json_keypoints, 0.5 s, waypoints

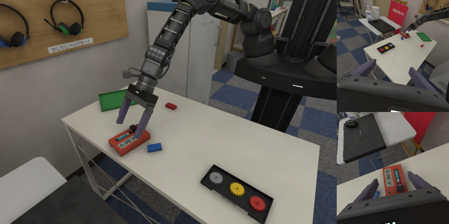R 754 -372 791, 56 -9 -82, -16 -99 0, 98. L 458 250 980, 46 -63 -62, -81 -59 0, 110. Camera 1059 37 1204, -65 -49 -58, -60 80 -1
{"right": {"points": [685.9, -361.2, 889.2, 762.7, -313.3, 790.7, 744.4, -430.0, 790.5]}, "left": {"points": [402.9, 326.1, 1055.2, 405.1, 211.9, 980.5, 510.5, 287.9, 980.3]}}

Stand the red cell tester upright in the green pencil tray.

{"right": {"points": [686.1, -361.3, 841.1, 762.8, -313.4, 742.5, 744.4, -430.0, 742.3]}, "left": {"points": [402.8, 326.2, 1055.1, 405.0, 212.0, 980.5, 510.4, 288.1, 980.3]}}
